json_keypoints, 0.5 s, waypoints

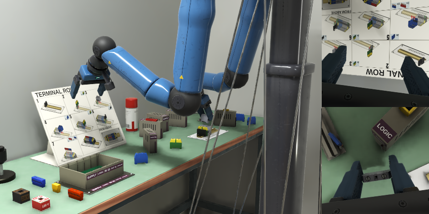R 448 -488 47, -14 -46 -88, -96 28 0, 46. L 532 215 247, 63 -23 -74, 34 94 0, 94. Base. Camera -564 1248 490, 59 -79 -20, -80 -60 0
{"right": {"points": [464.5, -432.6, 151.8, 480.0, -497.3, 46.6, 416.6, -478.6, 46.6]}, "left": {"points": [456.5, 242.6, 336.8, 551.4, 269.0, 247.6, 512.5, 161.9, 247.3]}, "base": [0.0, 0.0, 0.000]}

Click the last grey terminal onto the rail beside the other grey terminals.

{"right": {"points": [385.8, -333.8, 178.5, 409.4, -394.1, 73.6, 353.3, -389.8, 73.6]}, "left": {"points": [456.2, 242.9, 336.9, 551.1, 269.4, 247.7, 512.2, 162.2, 247.4]}, "base": [-0.2, 0.0, 0.000]}
